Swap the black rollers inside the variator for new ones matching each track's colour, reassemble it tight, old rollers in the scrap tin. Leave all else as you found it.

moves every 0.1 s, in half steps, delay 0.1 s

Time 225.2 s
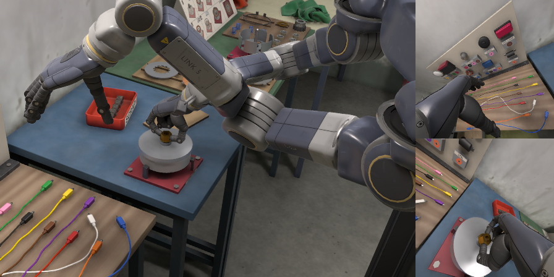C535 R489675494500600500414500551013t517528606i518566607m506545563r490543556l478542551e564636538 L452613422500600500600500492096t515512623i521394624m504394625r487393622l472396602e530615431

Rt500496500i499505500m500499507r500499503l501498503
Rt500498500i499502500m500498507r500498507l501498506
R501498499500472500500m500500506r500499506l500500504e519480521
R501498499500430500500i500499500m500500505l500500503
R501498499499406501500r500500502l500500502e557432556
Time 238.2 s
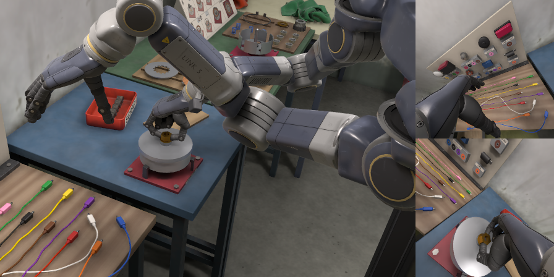C535 R489675494500600500405500533009t517530607i518564608m507545563r490542556l478542551e574643535 L452613422500600500600500492096t515512623i521394624m504394625r487393622l472396602e530615431

R501500496500532500500t500497500i499503500
R501500496t500496500i499504500
Rt500494500i499507500m500499502r500500501l500499501
Rt500496500i499507500m500499506r500499504
Ri500504500l501498505
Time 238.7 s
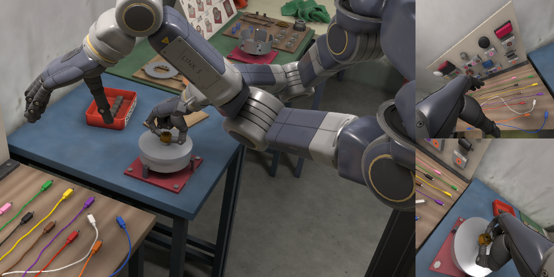C535 R489675494500600500414500551018t517524607i517569608m507544564r490541558l478541552e569647530 L452613422500600500600500492096t515512623i521394624m504394625r487393622l472396602e531615431

R501498499500484500500i500501500m500500506r500499506l500499504
R499498499500444500500i500499500m500500506r500500505l500499503e535472539
R500498500500412500500l500500502
R503498500500400500500i500499500
R501498499499400501500r500500501l501500502e521422562
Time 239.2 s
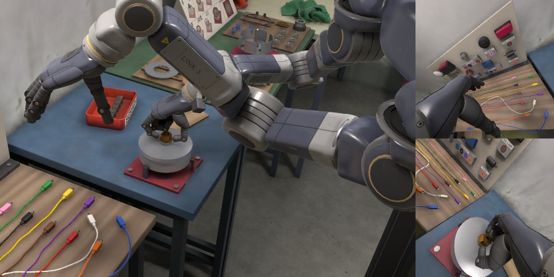C535 R488675494501600501400501507019t517523607i517571608m507543573r490540565l478540557e575641536 L452613422500600500600500492096t515512623i521394624m504394625r487393622l472396602e530615431

R500496497499406501500r500500501
R499496499499412501500l500500502
R497496497499414501500
R497496497499414501500m500500501
R500496497497412500500
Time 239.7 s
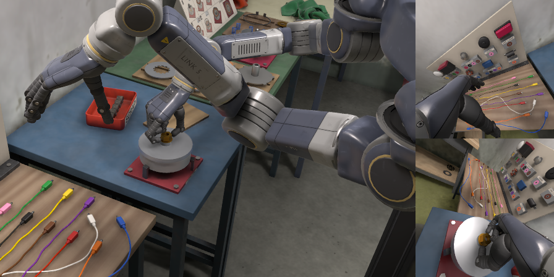C535 R488675494500600501430501429019t517523607i517571608m507543574r490540566l478540559e574623548 L452613422500600500600500492096t515512623i521394624m504394625r487393622l472396602e530615431

R501498496497404500500
R501498496499394501500
R503498494500386500500e393476468
R503498494500384500500
R501496496501386501500e394464449
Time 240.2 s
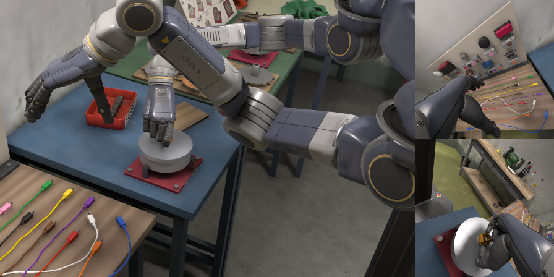C535 R488675493500600500519500402019t517523607i517571608m507543575r490540566l478540559e554620544 L452613422500600500600500492096t515512623i521394624m504394625r487393622l472396602e530615431

R504498496501386501500t500502500i500498500
R504498496500400500500t500510500i501490500e422470446
R503498497500424500500t500506499i500496499m500500499
R503500500500454500500t500499500i500499500m499500500
Rt500499499i501496498
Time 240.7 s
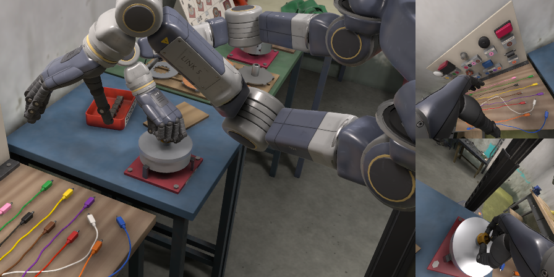C535 R488675493500600500588500452011t517529606i517566608m507543574r490540566l478540559e532612531 L452613422500600500600500492096t515512623i521394624m504394625r487393622l472396602e531615431

R503500500501526501500t501509496i503486494m500500498r500500498l501500498
R500500500503572500500t502520491i504479488m500500497r500500497e542516534
R499500501500602500500t502521489i504478486l501500497
R500500503500612500500t503522489i504476486m500500497r500500497e588530556
R503500503500616500500m500500497r500500497l500500498
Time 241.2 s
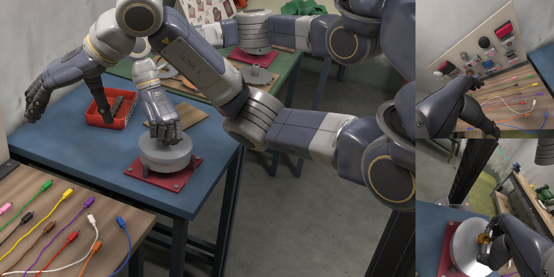C535 R488675493500600500553500415009t517529606i519564607m506543571r490540563l479540557e539615536 L452613422500600500600500492096t515512623i521394624m504394625r487393622l472396602e531615431

R501500501500618500500t503522488i504476485m500500497r500500497l500500498e606528545
R501502501500616500500m500500497r500500497l500501498
R504502501500612500500
R504500501500606500500t502521488i504478485m501500497r500501497l500501498e583510518
R504502498500596500500e567524502
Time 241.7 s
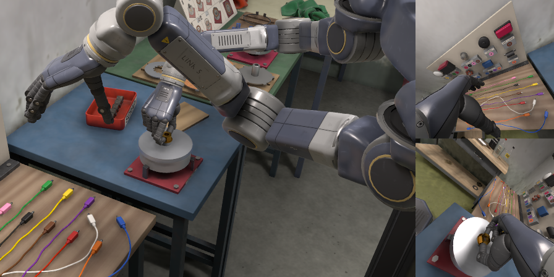C535 R488675494500600501452501412009t518530607i518563608m506543567r490540559l479541554e566622547 L452613422500600500600500492096t515512623i521394624m504394625r487393622l472396602e530615431

R506502497500590500500t502520489i504479486m500500497l500501498e552540489
R506502497500590500500t502519489m500501498r500501499l500501498
R504502496500588500500i504479487m500501498
R504502496499590501500m500501499r499501499
R504500496499602501500
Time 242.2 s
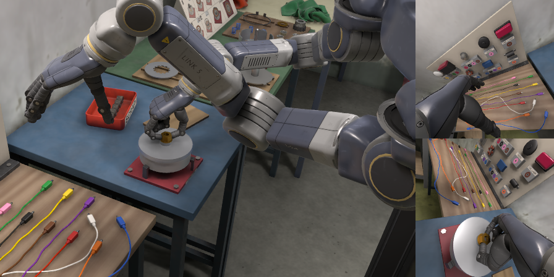C535 R488675494501600501403501477009t518530607i518563608m507544563r490541557l478542551e578631544 L452613422500600500600500492096t515512623i521394624m504394625r487393622l472396602e530615431

R503500494500604500500t501512495i503486493r500501500
R503500494500588500500t500502499i501497499r501500500
R503500494500562503500t500499500i500501500
R503500494501532501500t500497500i499503500
R501500496500510500500t500495501i499504500
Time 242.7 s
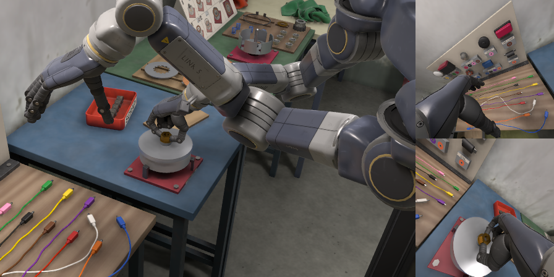C535 R489675494500600500413500550011t517529607i518564608m507545563r491542556l478542551e570647530 L452613422500600500600500492096t515512623i521394624m504394625r487393622l472396602e530615431

Rt500493501i499506500m500499502r500499502l500499501
Rt500496500i499506500m500499506r500498503l500499503
Rm500498507r499499506l500499503
R501498499500498500500t499501499i500501499m500499507l501498505
R500498497500464500500m500500505r500500503l500499504e519480529
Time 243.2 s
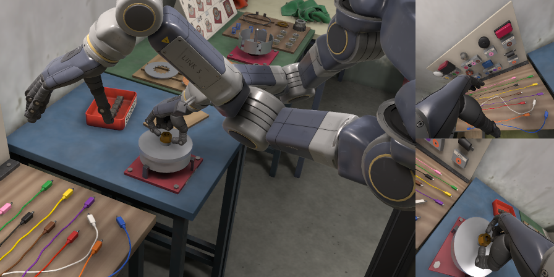C535 R489675494500600500414500551020t517522607i517571608m507543569r490540561l478541554e569647529 L452613422500600500600500492096t515512623i521394624m504394625r487393622l472396602e531615431

R500498497500424500500i500499500m500501504r500500502l500500503
R501496499500404500500r500500502l500500502
R501496499499398501500r500500502e533426564
R500498500499402501500r500500502l500500501
R500498500499410501500l500500501
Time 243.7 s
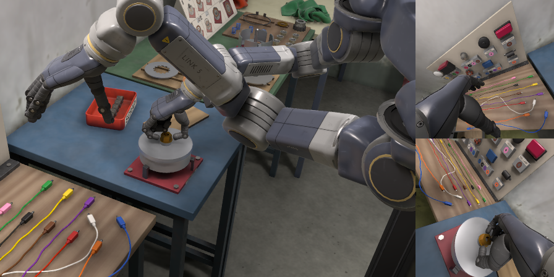C535 R488675494501600501402501479019t517523607i517571608m506544574r490540565l478539558e577636541 L452613422500600500600500492096t515512623i521394624m504394625r487393622l472396602e530615431

R499496499499414501500
R497494497499414501500l501499501
R498494496499412501500
R501496496499408501500
R501498496499398501500
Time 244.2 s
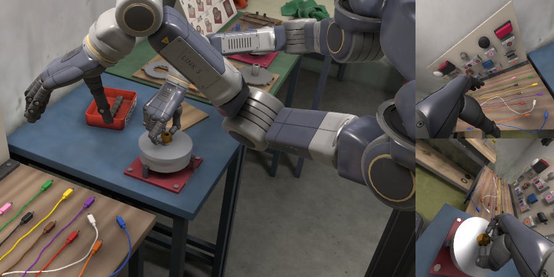C535 R488675494500600501450501414018t517524607i517570608m506544574r490540566l479539559e571623548 L452613422500600500600500492096t515512623i521394624m504394625r487393622l472396602e530615431

R501498496500388500500
R501498496500384500500e389470463
R503498494500384500500
R504498496500386500500e397464446
R504498496500392500500t501506500i501494500
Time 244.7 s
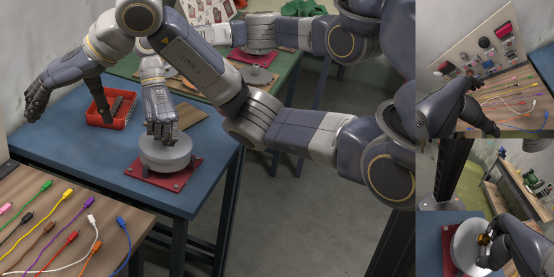C535 R488675493500600500550500414018t517524607i517570608m506544574r490540566l479539559e545617540 L451613422500600500600500492096t515512623i521394624m504394625r487393622l472396602e530615431

R503496497500412500500t501509500i501493500
R504498498501438501500t501508498i501493497m500500499r500500499l500501499e454478464
R503500500501468501500t500501500i500496500m499500500r500500501l500501500
R503502500t500503497i501492496m500500499r500500499l500500499
Rt501513494i503484492m500500497r500500497l500500498
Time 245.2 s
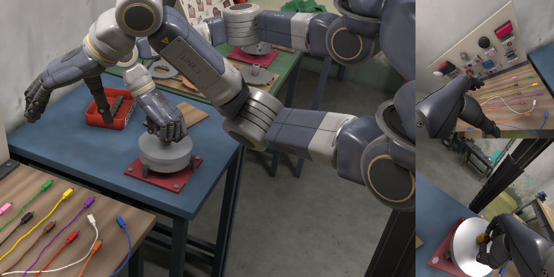C535 R488674493500600500590500457010t518529606i518565608m506544574r490540566l479539559e530611530 L452613422500600500600500492096t515512623i521394624m504394625r487393622l472396602e531615431

R501502499501512499500t502521489i505478486
R500502500501546499500m500500497r500500497l501500497
R500502500500578500500t503523488i505476486m500500497r500500497l501501498
R501502501500596503500m500500497l501501498e569528549
R501502501500602500500i505476485m500500497r500500497l500500498
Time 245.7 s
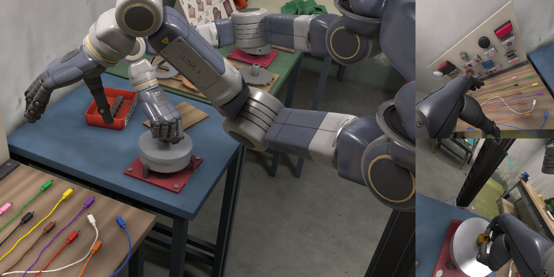C535 R488675493500600500566500425009t518530606i518564608m506544569r490540561l479540555e536614534 L452613422500600500600500492096t515512623i521394624m504394625r487393622l472396602e531615431

R501504501500604500500m500500497l500500498e589530546
R501504501500604500500m500500497r500501497l500500498
R501504501500606500500t502522488i504477486m500500497l500501498e596526533
R504504501500604500500
R504502501500602500500i504478486m500501498r499501499l500501499
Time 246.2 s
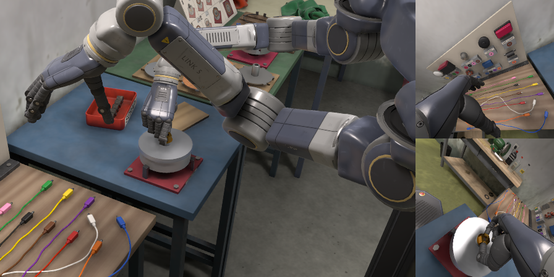C535 R488675493500600501476501403009t518530606i519563608m506544564r491541557l479541552e560621546 L452613422500600500600500492096t515512623i521394624m504394625r487393622l472396602e530615431

R504504498499596499500e571526504
R504502498499580501500m500501499r499501499l500501499e552534492
R501502499499560501500t504521489i504478487r500501499
R503502497500534500500t504521488
Ri504479487r500501499
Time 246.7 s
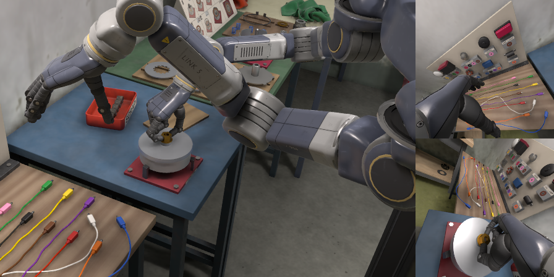C535 R488675494500600500419500442010t516530607i518563608m506545563r490542556l478542551e576627546 L452613422500600500600500492096t515512623i521394624m504394625r487393622l472396602e530615431

hold
hold
R503502497500536500500
R504504498499572499500
R503504497499590499500
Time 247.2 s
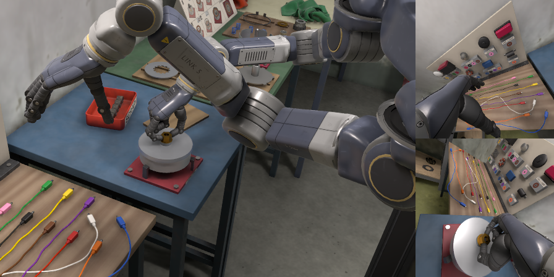C535 R488675494500600500409500459010t516530607i518564608m506545563r490543556l478542551e578629546 L452613422500600500600500492096t515512623i521394624m504394625r487393622l472396602e530615431

R503502497501592499500
R503502497500580500500
R503502497500562500500
R503502500500536500500t509520488r500501500
hold
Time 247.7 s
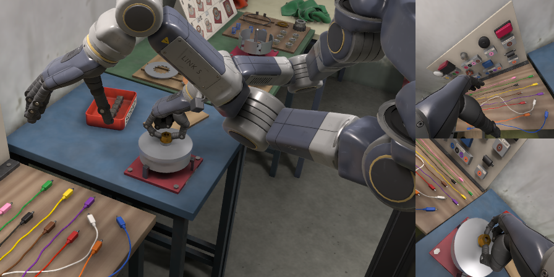C535 R488674493500600500403500524010t510530607i519564609m506545563r490543556l478542551e575643535 L452613422500600500600500492096t515512623i521394624m504394625r487393622l472396602e530615431

hold
R503504500501546499500
R503504500501588499500e436536442
R504504498500590500500
R506504500500572500500t515520488i503479487
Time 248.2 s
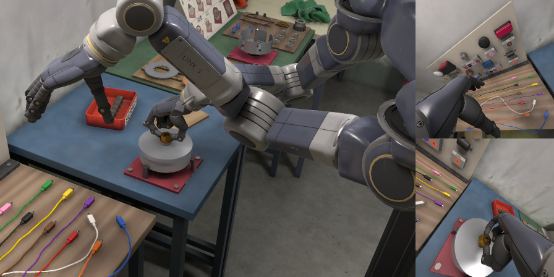C535 R488674493500600500420500559009t507530607i520564609m506545563r490543556l478542551e568648528 L452613422500600500600500492096t515512623i521394624m504394625r487393622l472396602e530615431

R507504501500544500500
Rt520520488
Rt521520488i503480488
hold
R510504504501504499500t513517492i502484491
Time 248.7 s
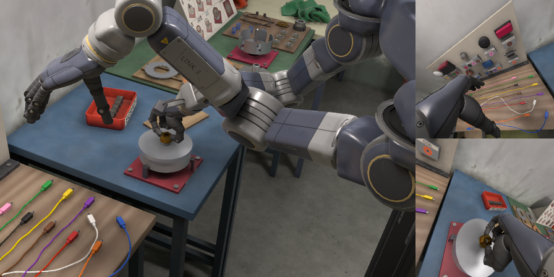C535 R488674493499600500435500576009t504531606i519564609m506545563r490543556l478542551e561650522 L451613422500600500600500492096t515512623i521394624m504394625r487393622l472396602e531615431

R510504504501480499500t507505498i501494497e520494519
R507504504500454500500t499499500i501500500e541488536
R506502503497446500500t497498500i499502500e545486537
R504496501500452500500t496496500i499503501
R501490499500472500500t498495500i499505500
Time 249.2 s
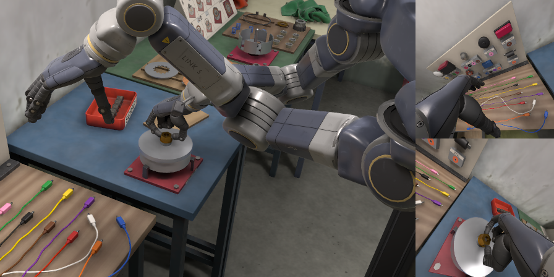C535 R489675494500600500414500551011t504529607i519566609m506545563r490543556l478542551e568648528 L452613422500600500600500492096t515512623i521394624m504394625r487393622l472396602e531615432

R500486497499490501500t504491501i498509499m500499505r500498504l501498502
R501480496t509493501i498507499m500499506r500499503l500499503
R503472494500498500500t511497500i499502499m500500506r500498507l501498506
R506454476500484500500t506492502i498507502m500500506r500500504l500499504
R511440453500468500500t502490507i498511508m500500505r500500504
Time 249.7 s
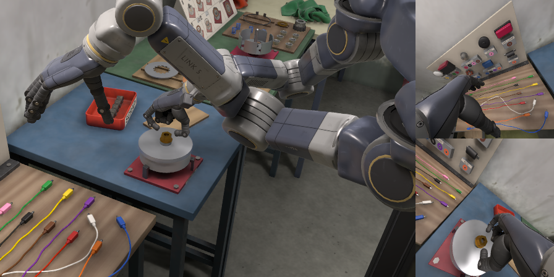C535 R489669493500600500409500541023t513520607i517574608m506544569r490541561l479540556e569646531 L452613422500600500600500492096t515512623i521394624m504394625r487393622l472396602e530615431

R518442423500448500500i498510508m500499504r500500502l500500502e461470515
R521452402500434500500t501496504m500500502r500500502e458468512
R520462400500436500500t501498502e456474503
R519470410500448500500r500499501l500500501e455480496
R515478435499468501500t501499501r500499501e462486491
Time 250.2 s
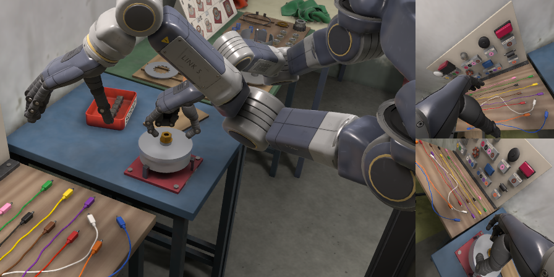C535 R493656471500600501400500491039t514510615i515585616m506544574r490541564l478540558e558639533 L452613422500600500600500492096t515512623i521394624m504394625r487393622l472396602e530615431

R512486459499486501500r500499501
R506492479l501500501
Rr500500501
hold
hold
hold
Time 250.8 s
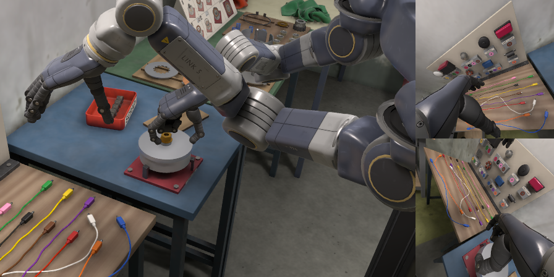C535 R495653463499600500402500481040t515509615i515585616m506544574r490540566l479539560e552637532 L452613422500600500600500492096t515512623i521394624m504394625r487393622l472396602e530615431

hold
R503500500
hold
hold
R503500497
hold
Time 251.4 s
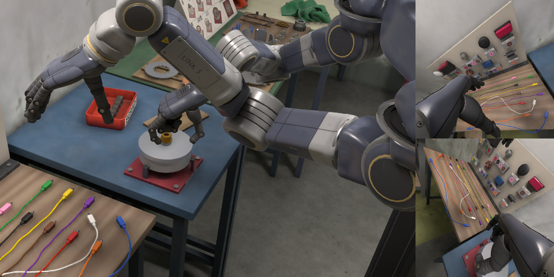C535 R495654463500600500402500481040t515509615i515585616m506544574r490540566l479539560e552637532 L452613422500600500600500492096t515512623i521394624m504394625r487393622l472396602e530615431

hold
hold
hold
hold
hold
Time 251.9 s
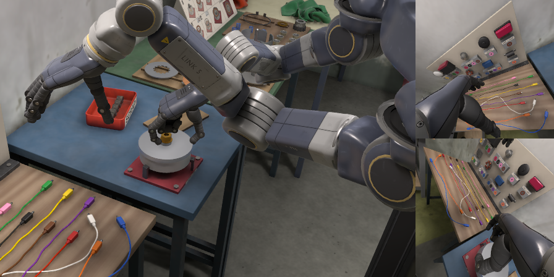C535 R495654463500600500402500481040t515509615i515585616m506544574r490540566l479539560e552637532 L452613422500600500600500492096t515512623i521394624m504394625r487393622l472396602e530615431

done
